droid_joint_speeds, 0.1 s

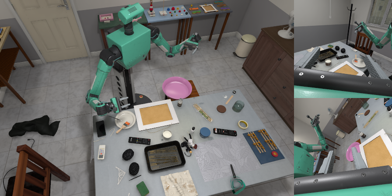R joints -2 37 32 115 -61 96 -10, 416 -363 444, 20 95 -24, 67 -31 -68, 43. L joints 8 34 31 121 -59 89 -45, 430 324 537, 23 -97 -7, -97 -22 -8, 110. Torso joints 790. Base. Camera 1107 -814 1545, -44 42 -80, 70 71 -1

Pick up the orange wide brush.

[-0.51, 0.39, -0.17, -0.43, 0.09, -0.04, -0.32, 0.61, 0.00, 0.00, 0.00, 0.00, 0.00, 0.00, 0.00, 0.00, 0.000, 0.000, 0.000, 0.00]
